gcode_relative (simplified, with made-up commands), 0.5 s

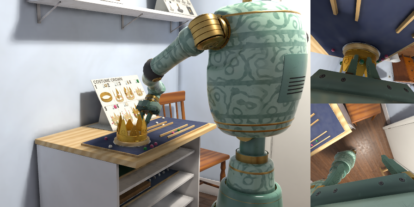R 351 -448 370, 0 0 -100, 0 -100 0, 110. L 484 170 78, -19 62 -76, -96 -29 1, 25. Base. Camera -687 1143 438, 73 -66 -17, -67 -74 0

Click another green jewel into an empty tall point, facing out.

T2 G91 G1 X1.6 Y-35.2 Z21.8 A-0.9 B-7.2 C3.2 S24.7
